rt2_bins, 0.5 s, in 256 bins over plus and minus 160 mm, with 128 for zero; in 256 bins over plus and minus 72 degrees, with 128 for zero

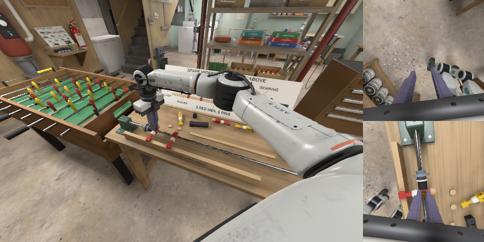R 595 -95 926, 0 1 -100, 47 -88 -1, 12. L 238 418 965, -12 -5 -99, 47 -88 -1, 42. Base. Head -25 42. Camera 144 -35 1353, 68 -31 -67, -42 -91 0

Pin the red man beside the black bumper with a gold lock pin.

0 128 128 133 128 127 128 196 128 128 128 128 128 128 172 128 128 128 128 128
